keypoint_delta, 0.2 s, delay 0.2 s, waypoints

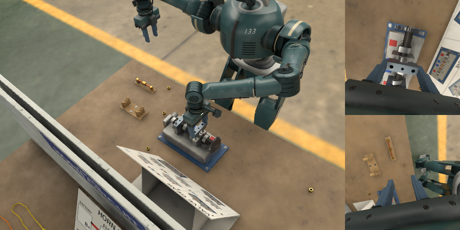R -213 827 1174, 0 100 0, 67 0 74, 40. L -35 992 760, -1 100 0, -67 -1 -74, 67. Base. Camera 1141, -11 76 64, 99 14 0

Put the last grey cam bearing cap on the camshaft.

R500499500497501496503501503 L500510499507501508494501494 B499500500
